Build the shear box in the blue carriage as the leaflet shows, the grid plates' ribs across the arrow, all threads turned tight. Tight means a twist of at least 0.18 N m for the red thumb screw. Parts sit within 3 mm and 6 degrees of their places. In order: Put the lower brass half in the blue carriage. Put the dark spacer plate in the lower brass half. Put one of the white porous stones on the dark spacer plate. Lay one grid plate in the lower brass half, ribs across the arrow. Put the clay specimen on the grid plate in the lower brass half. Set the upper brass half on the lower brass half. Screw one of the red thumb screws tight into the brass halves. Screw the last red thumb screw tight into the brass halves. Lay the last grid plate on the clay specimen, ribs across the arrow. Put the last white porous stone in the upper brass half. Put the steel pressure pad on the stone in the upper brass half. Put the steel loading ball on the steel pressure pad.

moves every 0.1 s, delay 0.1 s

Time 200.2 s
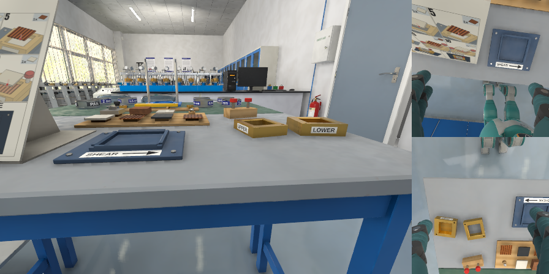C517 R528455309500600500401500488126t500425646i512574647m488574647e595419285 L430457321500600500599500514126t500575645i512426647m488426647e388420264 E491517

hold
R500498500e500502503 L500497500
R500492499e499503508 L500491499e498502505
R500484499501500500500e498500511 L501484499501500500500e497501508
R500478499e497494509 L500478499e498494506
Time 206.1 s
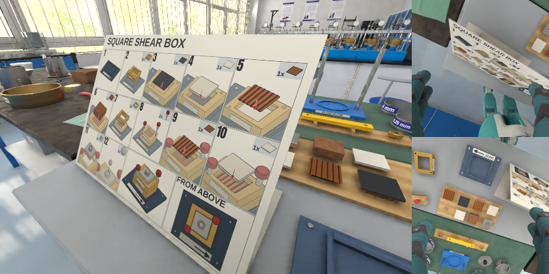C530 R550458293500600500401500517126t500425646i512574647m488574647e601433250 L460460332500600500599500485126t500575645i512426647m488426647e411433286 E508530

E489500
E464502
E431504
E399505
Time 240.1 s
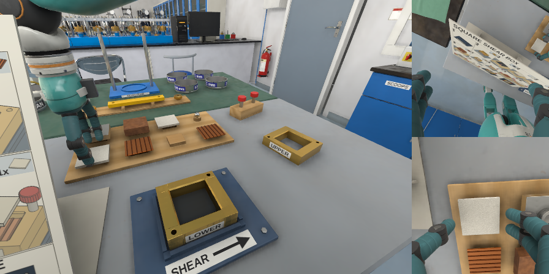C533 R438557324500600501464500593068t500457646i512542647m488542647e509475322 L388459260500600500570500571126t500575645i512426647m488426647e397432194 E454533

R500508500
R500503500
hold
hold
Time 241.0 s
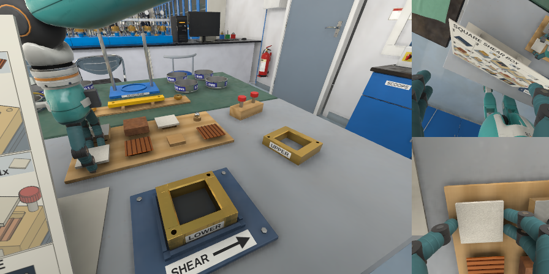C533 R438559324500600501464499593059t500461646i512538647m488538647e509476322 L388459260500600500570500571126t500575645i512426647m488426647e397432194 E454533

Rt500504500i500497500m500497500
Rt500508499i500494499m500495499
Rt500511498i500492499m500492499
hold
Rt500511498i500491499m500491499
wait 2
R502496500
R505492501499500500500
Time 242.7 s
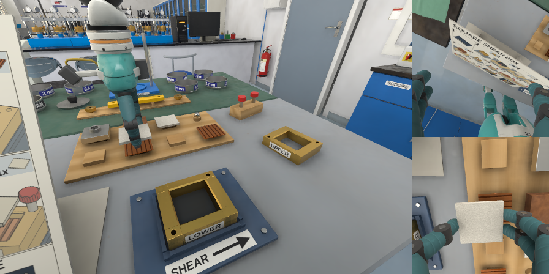C533 R464546326499600500464500593055t500464645i512536647m488536646e535464333 L388459260500600500570500571126t500575645i512426647m488426647e397432193 E454533

R534502462e519493503
R533504459e514495502
R533504457e511499501
R531504458e508502500
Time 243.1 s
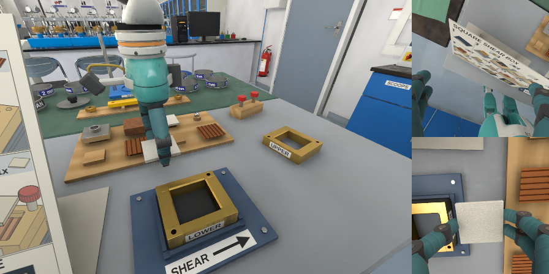C533 R480546308500600500464500593055t500464645i512536647m488536646e546461335 L388458260500600500570500571126t500575645i512426647m488426647e397431194 E454533

R528506463e504504500
R523508470
R514508480
R507506490
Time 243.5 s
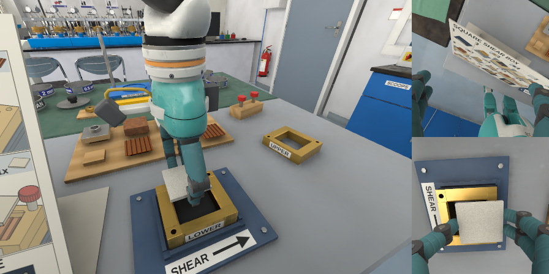C533 R490549294500600500464500593055t500464645i512536647m488536646e547463335 L388459260500600500570500571126t500575645i512426647m488426647e397432194 E454533

hold
hold
hold
R501500499
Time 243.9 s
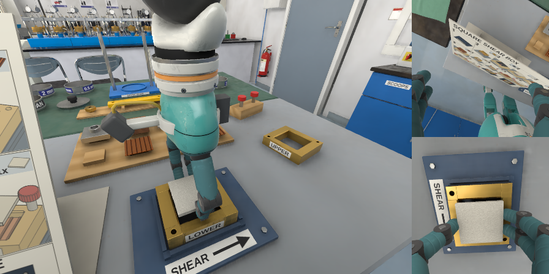C533 R492550291500600499464501593055t500464645i512536647m488536646e547464335 L388458260500600500570500571126t500575645i512426647m488426647e397431194 E454533

R502501497
hold
hold
hold
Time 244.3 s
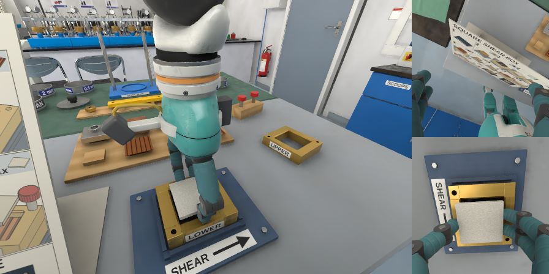C533 R493550291500600499464501593055t500464645i512536647m488536646e547465335 L388458260500600500570500571126t500575645i512426647m488426647e397431194 E454533

hold
R499501501500501500500
R499502502
R500503501
R500503500
R500503500
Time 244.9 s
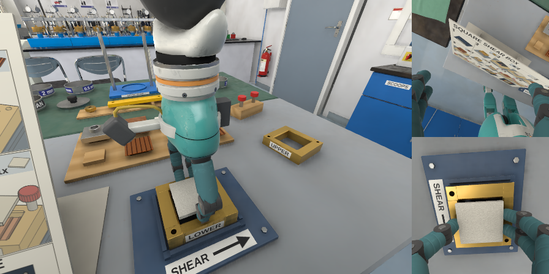C533 R492551291500600499465501594055t500464645i512536647m488536646e547465335 L388458260500600500570500571126t500575645i512426647m488426647e397431194 E454533

R500500500t500505499i500495499m500496499
Rt500501500i500500501m500501500
Rt500499500i500502500m500502500
Rt500498500i500503500m500503500
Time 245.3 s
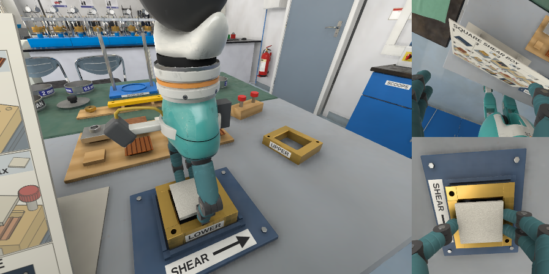C533 R492551291500600499465501594057t500463645i512536647m488537646e547465335 L388458260500600500570500571126t500575645i512426647m488426647e397431194 E454533

Rt500496500i500504500m500504500
Ri500504500
Rm500502500
Ri500503500
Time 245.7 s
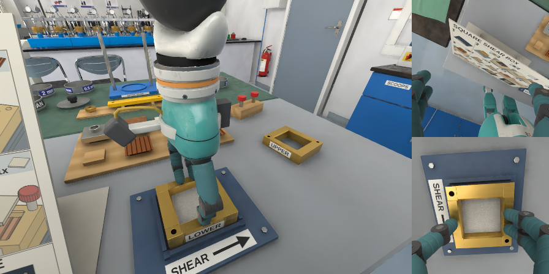C533 R492551291500600499465501594063t500460645i512539647m488540646e547465335 L388458260500600500570500571126t500575645i512426647m488426647e397431194 E454533

hold
R500499500i500502500
R499496501500499500500i500501500
R496493504500495500500t500498500m500501500
R491492511500488500500
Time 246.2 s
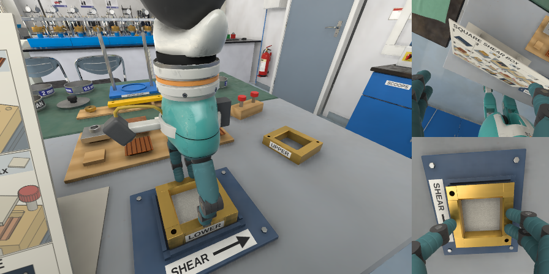C533 R492551291500600499464501593065t500459646i512542647m488541646e547465335 L388458260500600500570500571126t500575645i512426647m488426647e397431194 E454533

R485493518500479500500
R478496526500471500500m500501500
R473498531500465500500
R471500533500463500500
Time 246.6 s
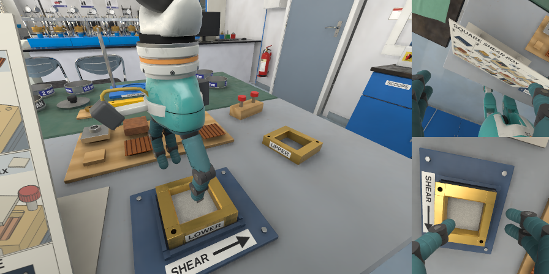C533 R485548301500600499434500575067t500457646i512542647m488541646e545462335 L388458260500600500570500571126t500575645i512426647m488426647e397431194 E454533

R471500534500462500500e486497498
R471499534501462500500
R472499533501462500500
R472500533500462500500
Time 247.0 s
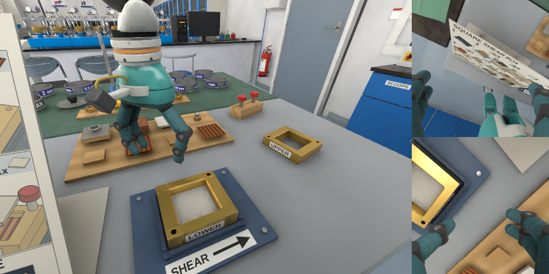C533 R472548316500600500404500528067t500457646i512542647m488542646e539462334 L388458260500600500570500571126t500575645i512426647m488426647e397431194 E454533

R473500532500463500500
R475502529500466501500
R480503524500472501500
R487503516500481500500
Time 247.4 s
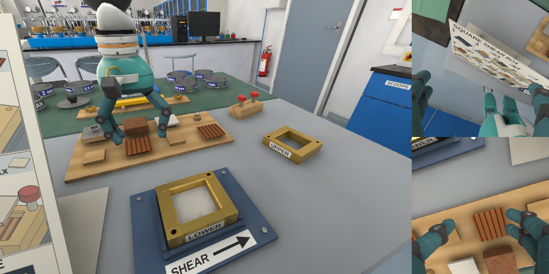C533 R462549329500600499403500477068t500457646i512542647m488542646e531465332 L388458260500600500570500571126t500575645i512426647m488426647e397431194 E454533

R493503508501490500500e492500498
hold
hold
R500500500
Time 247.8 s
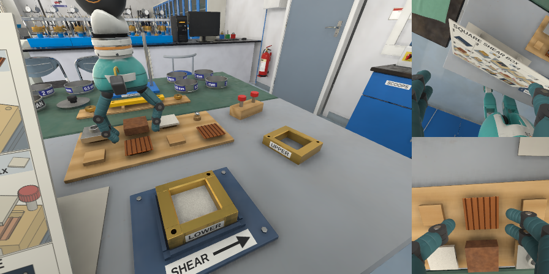C533 R459549332500600500407500464068t500457646i512542647m488542646e529465332 L388458260500600500570500571126t500575645i512426647m488426647e397431194 E454533

hold
R500502501
R499507501500499500500
R498513501
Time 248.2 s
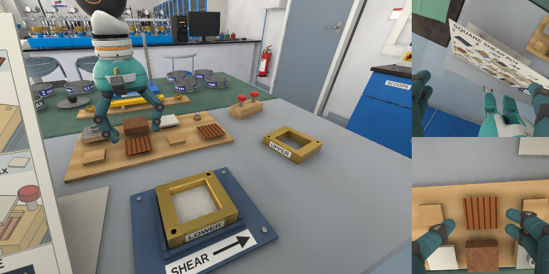C533 R459550333500600500407500464068t500457646i512542647m488542646e529466332 L388458260500600500570500571126t500575645i512426647m488426647e397431194 E454533

R498519502
R499519502
R499514501
R500508500
